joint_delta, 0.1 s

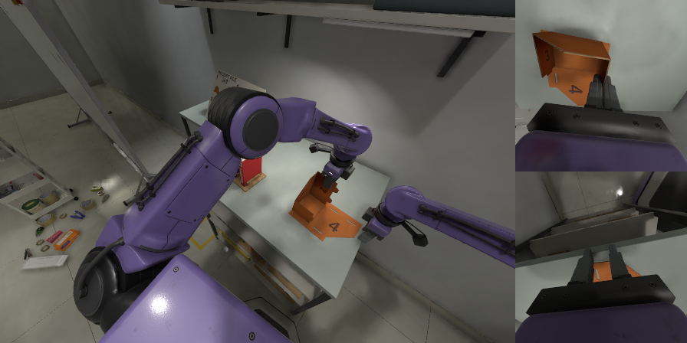R joints 109 31 54 94 -53 -75 -5, 523 -144 814, 0 2 -100, -98 19 0, 30. L joints 130 -11 25 70 2 -68 -53, 582 32 912, 7 1 -100, 97 -24 6, 6. Torso joints 680. Base. Camera 115 42 1396, 58 36 -73, 53 -85 0

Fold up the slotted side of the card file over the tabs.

R490489500486499506496500 L493492492502491517503495 B500500500
